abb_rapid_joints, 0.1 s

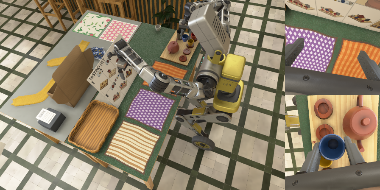R joints 123 80 -97 128 124 -91 -44, 293 -240 135, -3 34 -94, 99 11 1, 46. L joints 131 29 -122 64 125 -98 27, 520 238 220, 0 0 -100, 0 -100 0, 110. Torso joints 237. Base. Camera 34 868 1186, 29 -44 -85, -91 -40 -10
T_ROB_R: MoveAbsJ [122.6,80.2,-97.4,128.3,124.1,-91.1,-43.6], vmax, fine, tool0;
T_ROB_R: g_MoveTo 46.1;
T_ROB_L: MoveAbsJ [130.7,29.2,-121.7,63.8,125.0,-97.9,27.1], vmax, fine, tool0;
T_ROB_L: g_MoveTo 110.0;
Set_torso [236.9];
Set_base [0.0,0.0,0.0];

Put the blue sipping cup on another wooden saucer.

T_ROB_R: MoveAbsJ [121.7,81.3,-97.5,132.5,123.3,-88.8,-41.2], vmax, fine, tool0;
T_ROB_R: g_MoveTo 43.2;
T_ROB_L: MoveAbsJ [130.7,29.2,-121.7,63.8,125.0,-97.9,27.2], vmax, fine, tool0;
Set_base [-0.2,0.0,0.0];
